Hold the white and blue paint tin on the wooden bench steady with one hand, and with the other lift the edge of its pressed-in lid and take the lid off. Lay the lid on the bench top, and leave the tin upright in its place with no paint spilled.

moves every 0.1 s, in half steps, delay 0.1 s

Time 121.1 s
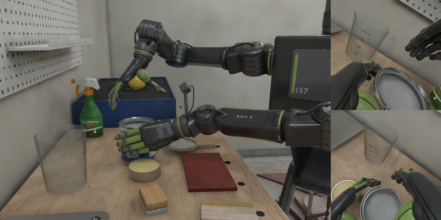C516 R482550444532593482408526471096t514469612i521624612m504624613r488625610l472618592e514521530 L479572442443542570578500563096t515522617i522385618m504383619r487384616l472387596e590548383

R504498500502500500500
R504498498504498504500 L506496496
R502500498506498508500 L509496491
R502502496509498509500 L515494485
R504504496513498511500 L521490481
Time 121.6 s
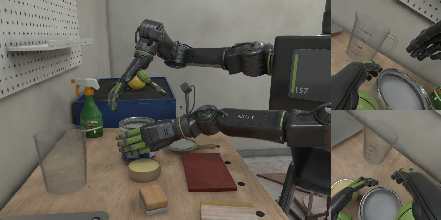C516 R482550444528595487407523471096t514469612i521624612m504624613r488625610l472618591e512522528 L480572440443542570578500563096t515522617i522385618m504383619r487384616l472388597e591548381

R504504496515496513500 L526486474
R502504496515496513500 L530482468
R502506496515496513500 L536478462
R502506496515496513500 L539472455e525480446
R504504496513496513500 L545466447500498498500
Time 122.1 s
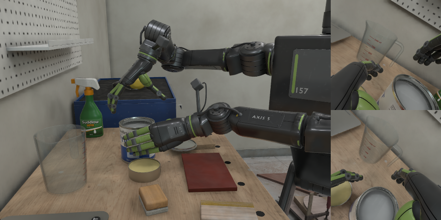C516 R481553443517599501406516470096t514469612i521624612m504624613r488625610l471618591e509525522 L488567430443542570577500563096t515523617i522385618m504383619r487384616l472388597e597546369

R504504496511498511500 L548462439500496498500
R504502498508498507500 L552460433498492498500e542472439
L556460426496490498500e546466439
R502498500502500502500 L557460422496488496500e552466441
R502498500502500502500 L557462418498486496500e557468444
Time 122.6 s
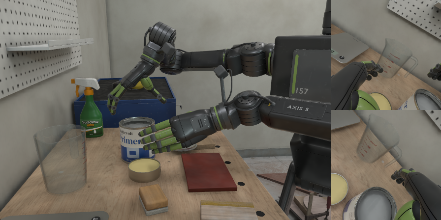C516 R481554443511599507406513470096t514469612i521624612m504624613r488625610l471618591e507526520 L500558413439545565573500568096t515523617i522385618m504383619r487384616l472388597e607540355

L557464414496484494500e559464448
L554468408496480494500e557462454
L552472409496478494500
L552476409496478492500
L552476407494476492500e556472470
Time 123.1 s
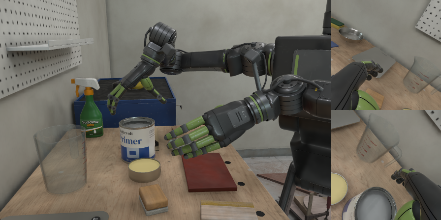C516 R481554443510599508405512470096t514469612i521624612m504624613r488625610l471618591e507527519 L515550386430551550558499582096t515523617i522385618m504383619r487384616l472388597e626530340

L550478407496476492500e555468475
L545480415496478492500e547474481
L538484430496482494500e539476486
Re500496502 L529486448498486496500e526484492
L520492465498490496500e518494495
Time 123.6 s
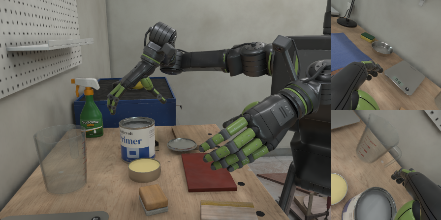C516 R481554443511599508405512470096t514469612i521624612m504624613r488625610l471619591e507526520 L525546365425557534541500591096t515523617i522385618m504383619r487384616l472388597e638524334

L511492481e508492498
R504500500 L506498494500498500500
hold
hold
hold
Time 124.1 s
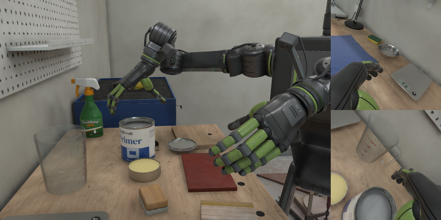C516 R481554443510599508405512470096t514469612i521624612m504624613r488625610l471619591e507527519 L526545362425557532539500592096t515523617i522385618m504383619r487384616l472388597e640523334

hold
hold
L504500500
hold
hold
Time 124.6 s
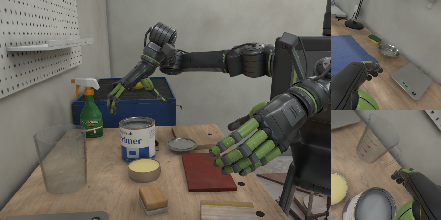C516 R481554443510599508405512470096t514469612i521624612m504624613r488625610l471619590e507527519 L526545362425557532539500592096t515523617i522385618m504383619r487384616l472388597e640523334

hold
R504502502
R504508504
R504514506
R504520508
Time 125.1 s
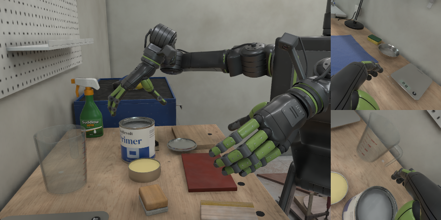C516 R481555443510599508405512470096t514469612i521624612m504624613r488625610l471619590e508526520 L526545362425557532539500592096t515523617i522385618m504383619r487384616l472388597e640523334

R504526506
R504528504
R504528502
R504526502
R506522502
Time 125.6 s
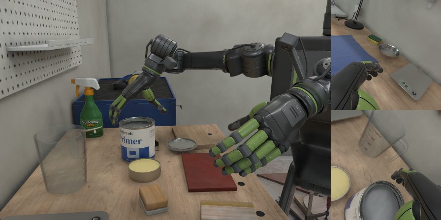C516 R482564444511599508405512470096t514469612i521624612m504624613r488625610l471619590e510526524 L526545362425557532539500592096t515523617i522385618m504383619r487384616l472388597e640523334

R506516502
R506512502
R504506500
R504500500
hold
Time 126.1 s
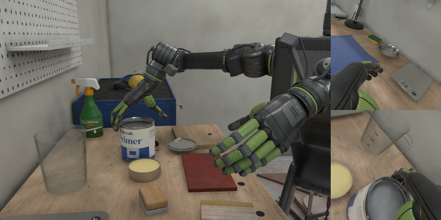C516 R482567445511599508405512470096t514469612i521624612m504624613r488625610l471619590e510526524 L526545362425557532539500592096t515523617i522385618m504383619r487384616l472388597e640523334

hold
hold
Rt501507505i500488509m500489509r500488509l501488510
R502498500t501513507
Ri500486509m500488508r500487508l501488509
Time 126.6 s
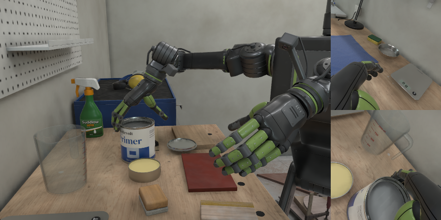C516 R482567444510599507405512470096t515475616i521619617m504617620r488617616l472609599e510526524 L526545362425557532539500592096t515523617i522385618m504383619r487384616l472388597e640523334

Ri500498500m500496501r500486505l500492505
Rm500501498r500487503
Rt500503502r500490502l499497502
Rt500506504r500503499
Rt500508504r500505499
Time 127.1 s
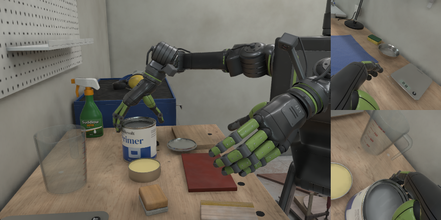C516 R482567445510599508405512470096t515484621i521617617m504615620r487607620l472599605e510526524 L526545362425557532539500592096t515523617i522385618m504383619r487384616l472388597e640523334

Rt500503500i500499500r500504499l500506497
Rt500507501i500494503m500496502r500502500l500507496
Rt500517503i500489505m500493503r500499500
Rt499505502i500492506m500491506r500491503l500497502
Rt500494499i500500501m500501500r500499501l500501499
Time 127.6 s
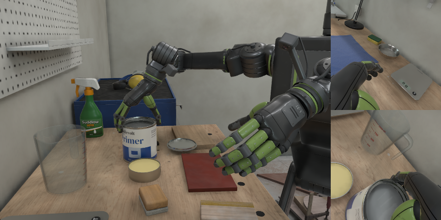C516 R482567444510599507405512470096t515495624i521613620m504612622r487609620l472605602e510526524 L526545362425557532539500592096t515523617i522385618m504383619r487384616l472388597e640523334

Rt500505500i499496500m500499499l500503498
Rt501522502i499486503m500498498r501506498l500505497
Rt501529502i499486503m500493501r501499500
Rr500497501
Rt500530503i499482506m500484505r500495501l500494504
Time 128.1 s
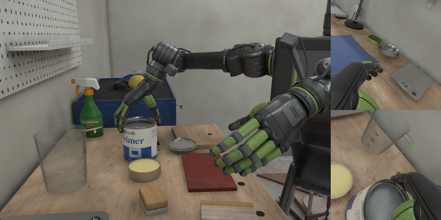C516 R482567444511599508406512470096t516497624i521611620m504612621r488609620l472608600e510526524 L526545362425557532539500592096t515523617i522385618m504383619r487384616l472388597e640523334

hold
Ri499481506
Rt500532502m500486503r501500500
Ri499482505r501493502
Rt500533502r501498501
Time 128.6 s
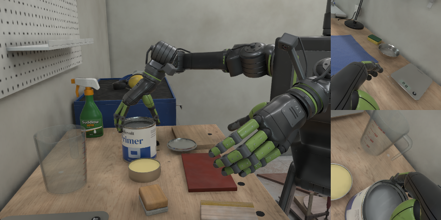C516 R482566444511599508405512470096t516495625i521610621m504611624r487608620l472602604e510526524 L526545362425557532539500592096t515523617i522385618m504383619r487384616l472388597e640523334

R504502502r501495502
R500502500
R496502498t499533502r501499500
R492504499t499533502i499483505r501496501
R484504497
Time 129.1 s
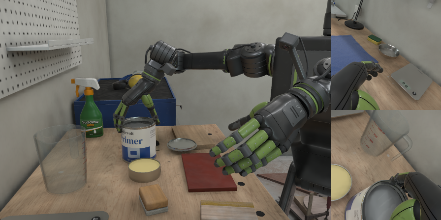C516 R481566444510599508405512470096t516493625i522609622m504609624r488607621l472602604e510527524 L526545362425557532539500592096t515523617i522385618m504383619r487384616l472388597e640523334

R478504495
R472504496i499485504m501489501
R470504500
R468502504
R466502508500502500500
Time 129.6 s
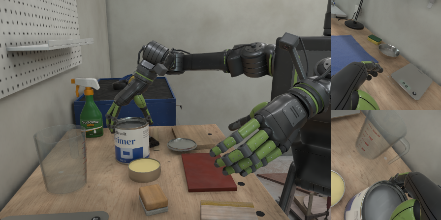C516 R474566443510599508406512470096t516492624i522608622m504608624r488605621l472602604e509528522 L526545362425557532539500592096t515523617i522385618m504383619r487384616l472388597e640523334

R463504512
R461504516i498487504m500491502
R457504521500502502500
R455506523t494537502
R455506525
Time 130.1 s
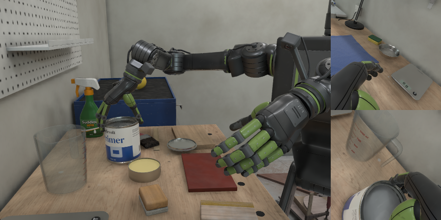C516 R465566446511599507405513471096t520491624i521608623m504607625r488604622l472602604e509528522 L527545362425557532539500592096t515523617i522385618m504383619r487384616l472388597e640523334

R456508527500502502500t491537503m500492501r501499500
R461504524
R462506526502504502500
R463504524t499537503i499487504
R465504522
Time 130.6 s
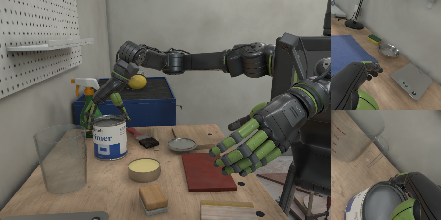C516 R455566451511599507405512473096t513491624i522608623m504608625r488606621l472602604e509528522 L526545362425557532539500592096t515523617i522385618m504383619r487384616l472388597e639523334

R465504522500502500500t501538503e500494500
R465504522
R467504522500504500500
R471504520
R473504520
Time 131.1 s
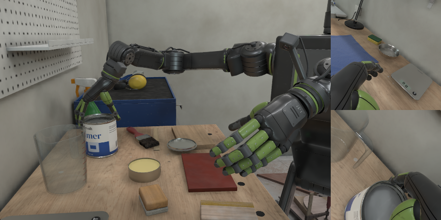C516 R448566455511599506404512475096t516492624i522609622m504609625r488606621l472602604e509527522 L526545362425557532539500592096t515523617i522385618m504383619r487384616l472388597e640523334

R475504518502502502500i497486504m500491501
R479504515 L500498502
R481504515500502500500
R485504513
R489504511
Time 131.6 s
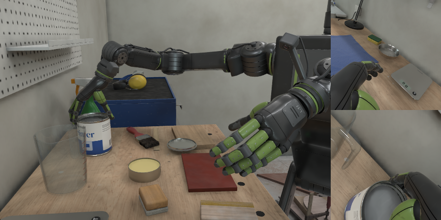C516 R442566459511599506404512476096t516492624i522609622m504609624r488606621l472602604e508528521 L526545362425557532539500592096t515523617i522385618m504383619r487384616l472388597e639523334

R493504508
hold
hold
hold
hold
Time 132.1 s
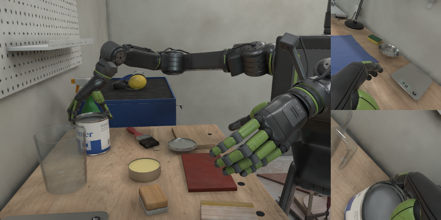C516 R441566459511599506404512476096t516492624i522609622m504609624r488606621l472602604e508528520 L526545362425557532539500592096t515523617i522385618m504383619r487384616l472388597e639523334

Rt499539502i498487504r500496501
hold
hold
hold
R500498502500500500500
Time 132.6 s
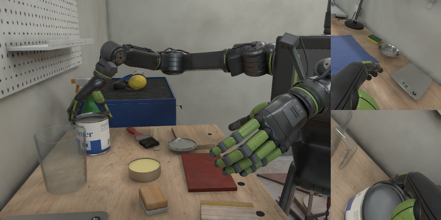C516 R441566459511599506404512476096t516493625i521610622m504609624r488606621l472602604e508528520 L526545362425557532539500592096t515523617i522385618m504383619r487384616l472388597e639523334

hold
hold
hold
R504496500t497538502m501491501r502496501
hold
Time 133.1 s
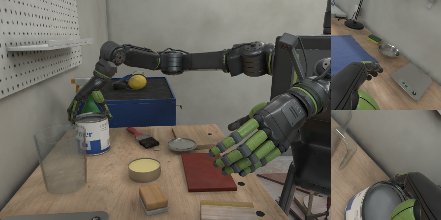C516 R441566459511599506404513476096t516493625i521610622m504609624r487606621l472602604e508528520 L526545362425557532539500592096t515523617i522385618m504383619r487384616l472388597e639523334

hold
hold
hold
hold
R504496502
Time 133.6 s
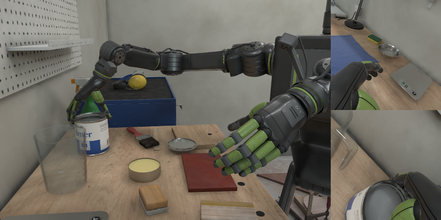C516 R441566459512599507404513476096t515495625i522612621m504611624r488607621l472602604e508528520 L526545362425557532539500592096t515523617i522385618m504383619r487384616l472388597e640523334

hold
hold
hold
Rt499526502i498489503m501492501r501496501
Rt500507501i499497501m500498500r500499500
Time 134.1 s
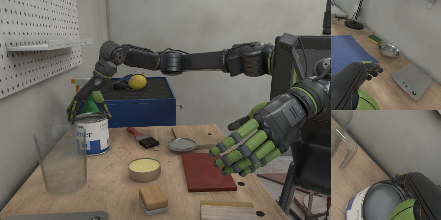C516 R441566459512599507404513476096t515495625i522612621m504611624r488607621l472602604e508528520 L526545362425557532539500592096t515523617i522385618m504383619r487384616l472388597e640523334

Rt500499499i500501499m500501499r500501500l500501499
Rt500496499i500504498m500503498r500503499l500503499
Rt500494498i500505497m500505497r500506497l500506496
Rt500482492i500516487m500513489r500514491l500515489
Rt502478488i500512490m500512490r500512492
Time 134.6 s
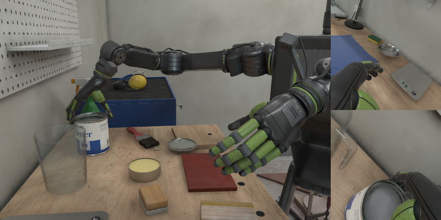C516 R441566459511599506404513476096t516487623i522619617m504617619r488615617l472607601e508528521 L526545363425557532539500592096t515523617i522385618m504383619r487384616l472388597e640523334

Rt500482490i499505495m500507494r500509493l499511491
Rt498491494r500505496l499505495
Rt498498498l499504496
Ri500499501
Rl499504496
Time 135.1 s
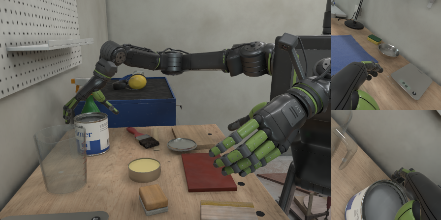C516 R441566459511599506404512476096t515470613i521624612m504625613r488625610l471618592e508528521 L526545362425557532539500592096t515523617i522385618m504383619r487384616l472388597e640523334

hold
hold
R502498500
R500502504
R498502506500502502500
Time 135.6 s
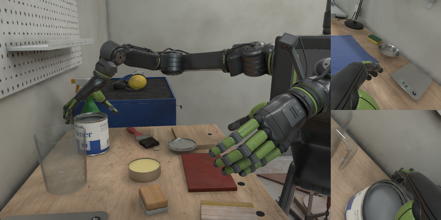C516 R441566459511599506404512476096t515470612i521624612m504624613r488625610l471620589e508528521 L526545362425557532539500592096t515523617i522385618m504383619r487384616l472388597e640523334

R498498504
R498490500
R500482500
R502474500
R502468500
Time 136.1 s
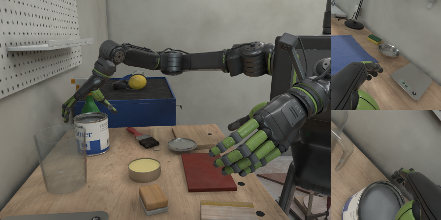C516 R440564460511599506403512477096t515470612i521624612m504624613r488625610l471620589e508527520 L526545362425557532539500592096t515523617i522385618m504383619r487384616l472388597e640523334

R504462500500498500500
R510460499500496500500
R520464499500494500500
R538472500500486500500
R554478501500478500500
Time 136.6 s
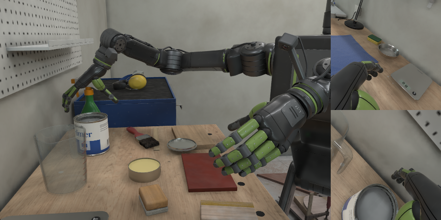C516 R444555459510599507405512471096t515470612i521624612m504624613r488625610l471620589e508526521 L526545362425557532539500592096t515523617i522385618m504383619r487384616l472388597e640523334

R572484500498470500500
R582490499498464500500
R588492499498462500500
R588494497496462498500
R588494497496464498500
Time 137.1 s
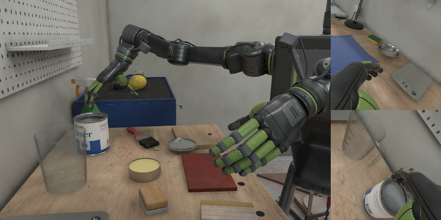C516 R465553459507599508419511442096t515470612i521624612m504624613r488625610l471620589e518517535 L526545362425557532539500592096t515523617i522385618m504383619r487384616l472388597e640523334

R586496497498464498500
R584504497498462498500
R580512497498462500500
R576522495498464500500
R574530493498464500500e527490522
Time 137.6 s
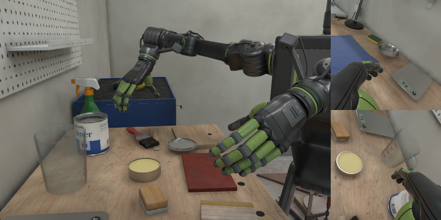C516 R486556458505600509443510418096t515470612i521624612m504624613r488625610l471620589e528510543 L526545362425557532539500592096t515523617i522385618m504383619r487384616l472388597e640523334

R572536494496464500500
R572536494496464500500
R572536496498464500500
R570536496500464500500
R564534494500468500500
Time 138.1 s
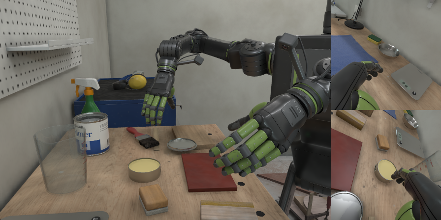C516 R504566456501600508474508404096t515470612i521624612m504624613r488625610l471620589e533508547 L526545362425557532539500592096t515523617i522385618m504383619r487384616l472388597e640523334

R554528495498474500500
R538518498498482500500
R524510499500488500500
R512502499500494500500
hold
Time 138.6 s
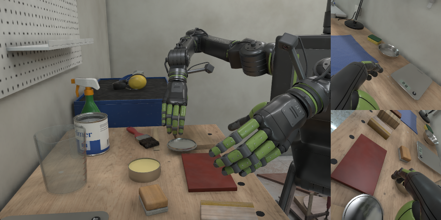C516 R513571455500600507489507401096t515470612i521624612m504624613r488625610l471620589e534507548 L526545362425557532539500592096t515523617i522385618m504383619r487384616l472388597e640523334

hold
hold
Rt507504502i500501499
R504498500t536526507i502507496m500504500r500502499
Rt560558499i504512492m500516497r498507497l498501499
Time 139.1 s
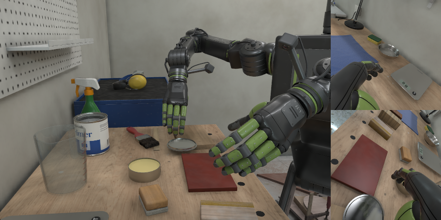C516 R513571455500600507489507401096t525475615i521626611m504625613r488625609l471620589e534507548 L526545362425557532539500592096t515523617i522385618m504383619r487384616l472388597e640523334

Rt559587480i505514490m500523493r497512494l494501498
Rt525598461i504510492m500520492r495516490l491501499
Rt486583460i502508493r497511493l492502497
Rt476548476i501505495l495501498
Rt483517493i499498502r499503497l498502497
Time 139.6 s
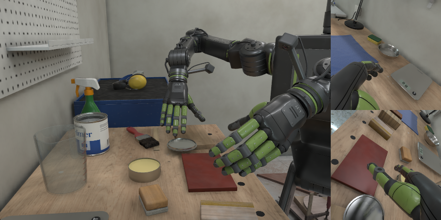C516 R513571455500600507489507401040t574591578i527642599m504650605r483643600l462621588e534507548 L526545362425557532539500592096t515523617i522385618m504383619r487384616l472388597e640523334

Rt491496507i493474521m500475516r500490508l498501499
Rt490480513i490443529m500428518r502449521l502476514
Rt479466512i492420520m502400484r506408501l511436510
Rt468456501i498433505m502421455r507411462l516421481
Rt471463495i501462497m503463456r505447447l513444458
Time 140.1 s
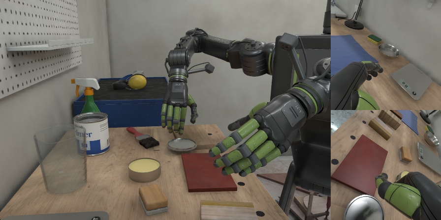C516 R513571455500600507489507401000t542569588i516563628m505551599r488555603l470559599e534507548 L526545362425557532539500592096t515523617i522385618m504383619r487384616l472388597e640523334

Rt481478493i501486497l508479464
Rt490489496i500495498m500498493l503498483
Rt496498497i500496499m500500496r500500497l501500495
R502502502t498499499m500500497l500500497
R504508502t498499498
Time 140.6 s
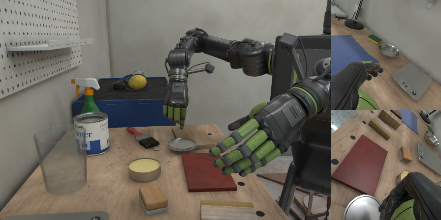C516 R513571455500600507489507401000t523545582i517548624m506544575r490540566l478538561e534507548 L526545362425557532539500592096t515523617i522385618m504383619r487384616l472388597e640523334

R506518504i500499500
R506528508
R507536510
R508536507i500501500
R508530505
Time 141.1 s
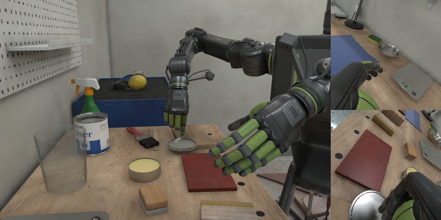C516 R514578457500600507489507401000t521544580i517547624m506544575r490540566l478538560e534506547 L526545362425557532539500592096t515523617i522385618m504383619r487384616l472388597e640523334

R504522504
R502514502i500502501
R502508502i500502501
hold
hold
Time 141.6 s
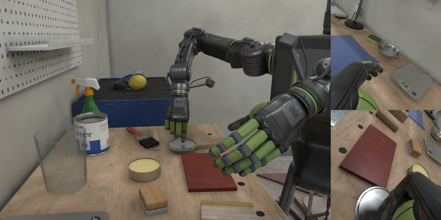C516 R514584458500600507489507401000t521544580i518548625m506544575r490540566l478538560e533506547 L526545362425557532539500592096t515523617i522385618m504383619r487384616l472388597e640523334

hold
R504498500
R504500500
R502500502
R502500502
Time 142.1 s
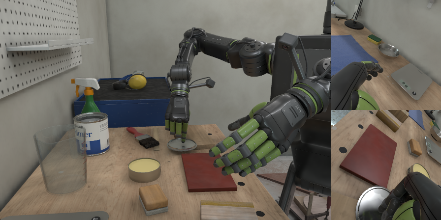C516 R515584458500600507489507401000t521544580i518548625m506544575r490540566l478538560e533506547 L526545362425557532539500592096t515523617i522385618m504383619r487384616l472388597e640523334

R502500502
R502502502
hold
hold
hold
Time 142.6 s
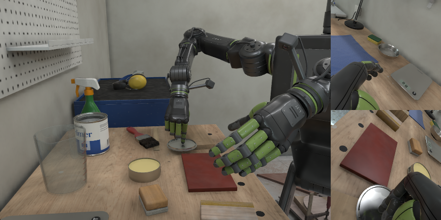C516 R514584458500600507489507401000t521544580i518548625m506544575r490540566l478538560e533506547 L526545362425557532539500592096t515523617i522385618m504383619r487384616l472388597e640523334

R504498500
R504500500
R504500502
R502500502
R502502502
